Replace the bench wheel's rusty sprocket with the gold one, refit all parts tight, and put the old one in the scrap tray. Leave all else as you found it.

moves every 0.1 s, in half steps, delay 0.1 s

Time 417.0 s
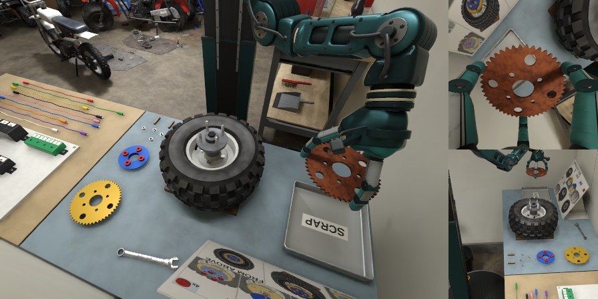C550 R565588310499600501501499600142t500420653i568539653m431540652e530543384

R552494470497486497500i464483503m536481504
R528494482498492499500i464483503m536481504
R512496492i464483503m536481504
R504494495i464483503m536481504
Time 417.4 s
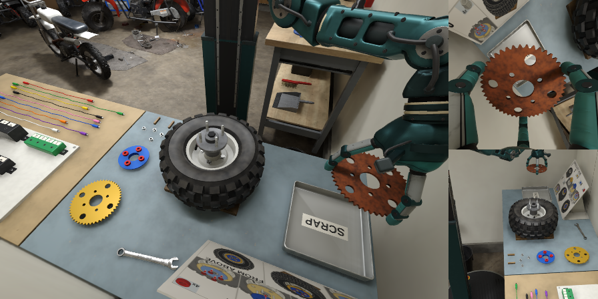C550 R575588305499600500492500600142t500420653i568539653m431540652e537530377

Ri464483503m536481504
R500496500498500499500i464483503m536481504
Ri464483503m536481504
R500496500i464483503m537481504
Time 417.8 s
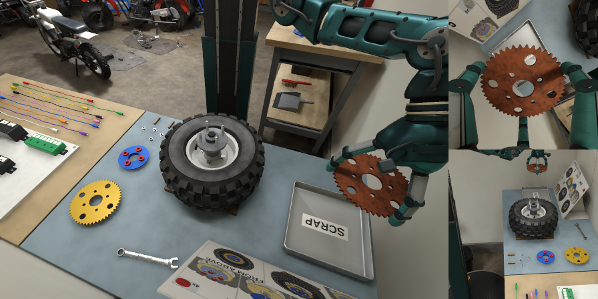C550 R576588304500600500492500600142t500420653i568539653m431540652e537529377

Ri464483503m537481504
Ri464483503m537481504
Ri464483503m537481504
Ri464483503m537481504
R499494502i464484503m537481504
Ri464484503m537481504
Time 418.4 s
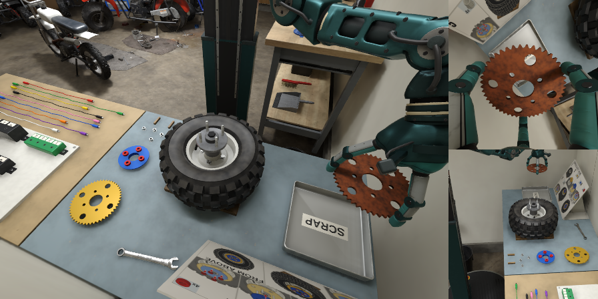C550 R576587304500600500492500600142t500420653i568539653m431540652e537529377

Ri464484503m537481504
Ri464484503m537481504
R499496502i464484503m537481504
Ri464484503m537481504
R499498502i464484503m537481504
R499506502i464484503m537481504e500510500
R499516502i464484503m537481504e500524500
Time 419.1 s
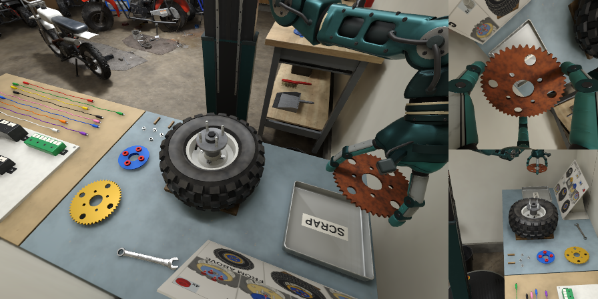C550 R575588304500600500492500600142t500420653i568539653m431540652e537530377

R499526502i464484503m537481504e500534500
R500536500i464484503m537481504e500538500
R500544500i463484503m537481504e500540500
R500546500i463484503m537481504e500540500
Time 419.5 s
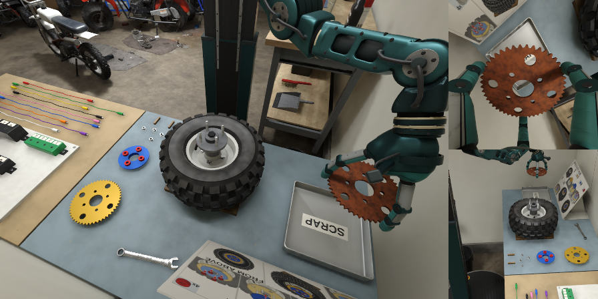C550 R575596304500600500492500600142t500420653i568539653m431540652e537536377

R499542502t499523504i463484503m537481504e500540500
R499534502t499523504i463484503m537481504e500540500
R500534500i463485503m537481504e500540500
R502536501i463485503m537481504e500542500
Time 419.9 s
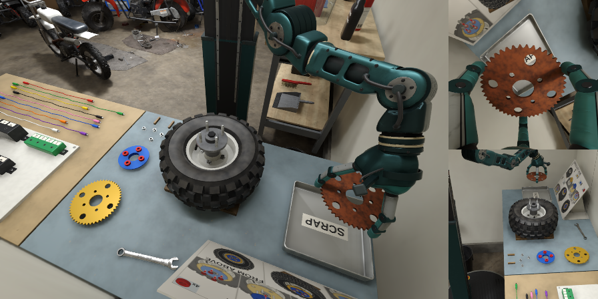C550 R575606304500600500492500600142t500420653i568539653m431540652e537545377

R502538501i463485503m537481504e500542500
R500538500i463485503m537481504e500542500
R499540502t499523504i463485503m537481504e500542500
R499536502t499523504i463485503m537481504e500540500
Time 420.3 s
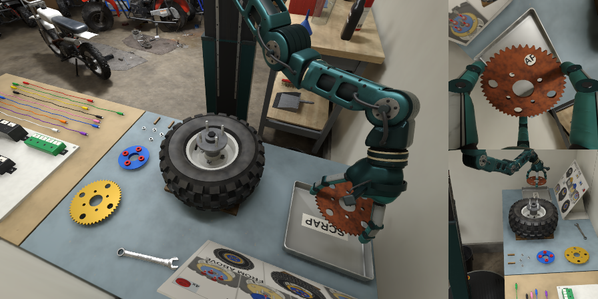C550 R576615304500600500492500600142t500420653i568539653m431540652e537555377

R499534502t499523504i463485503m537481504e500540500
R500534500t499523504i463485503m537481504e500540500
R500538500t499523504i463485503m537481504e500542500
R500538500t499523504i463485503m537481504e500542500
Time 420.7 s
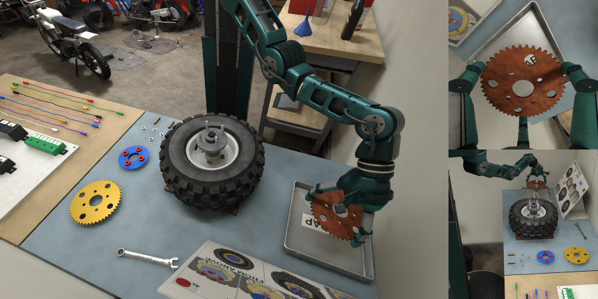C550 R575624304500600500492500600142t500420653i568539653m431540652e537564377

R499538502t499523504i463485503m537481504e500542500
R499534502t499523504i463485503m537481504e500540500
R499532502t499523504i463485503m537481504e500540500
R500526500t499523504i463485503m537481504e500540500
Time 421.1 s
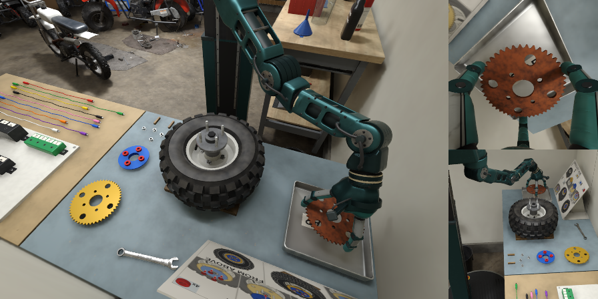C550 R575633304500600500492500600142t500420653i568539653m431540652e537573377

R500518500t499523504i463485503m537481504e500532500
R500506500t499523504i463485503m538481504
Rt499523504i463485503m538481504
Rt499523504i463485503m538481504
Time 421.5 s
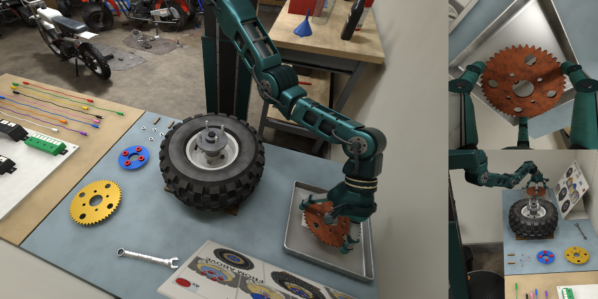C550 R576637304500600500492500600142t500420653i568539653m431540653e537580377

Rt499523504i463485503m538481504
Rt499523504i463485503m538481504
R499498502t499523504i463485503m538481504
R500506500t499523504i463486503m538481504
R500518497t499523504i463486503m538481504
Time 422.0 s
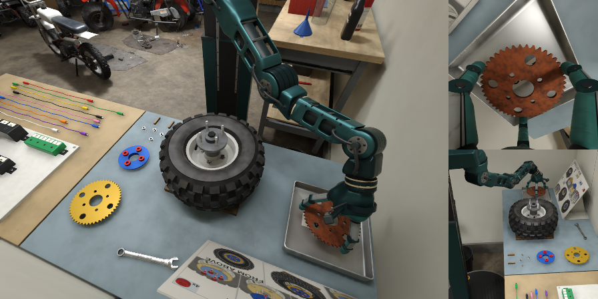C550 R575637304500600500492500600142t500420653i568539653m431540653e537580377

R498528496t499523504i463486503m538481504
R498534496t499523504i463486503m538481504
R498530499t499523504i463486503m538481503
R500522500t499523504i463486503m538481503
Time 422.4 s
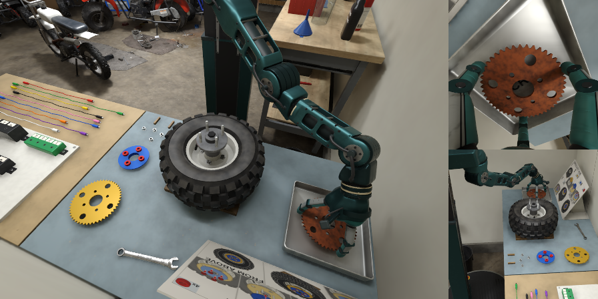C550 R575644304500600500492500600142t500420653i568539653m431540653e538577376

R500512500t499523504i463486503m538481504
R500504500t499523504i463486503m538481504
R500500500t499523504i463486503m538481504
Rt499523504i463486503m538481503
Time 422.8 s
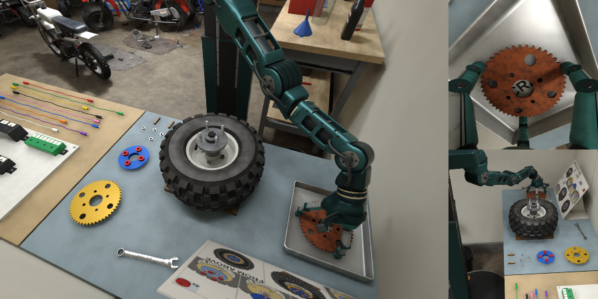C550 R575648303500600500492500600142t500420653i568539653m431540653e538575375

Rt499523504i463486503m538481503
Rt499523504i463486503m538481504
R499498502t499520504i467485504m534483504
R499500502t500509502i485494503m515493503
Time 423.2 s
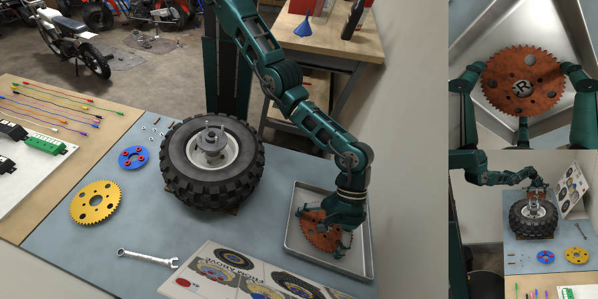C550 R575648303500600500492500600142t500420653i568539653m431540653e538575375

Rt500499500i501500500m499500500
hold
Rt500498500i501501500m499501500
R499498502t500498500i502501500m498501500
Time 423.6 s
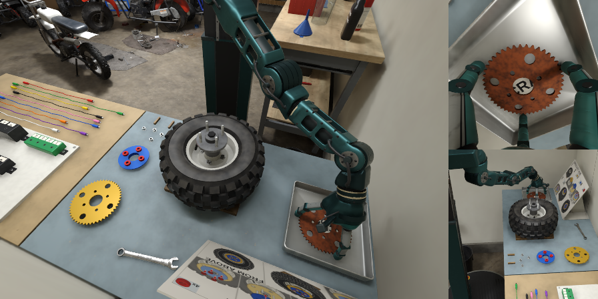C550 R575648303500600499492501600145t500419653i569540653m429541652e538575375

Rt500495499i505503499m496502499
R500498500t500493496i508504497m494504497
R500496500t500494496
R500492500
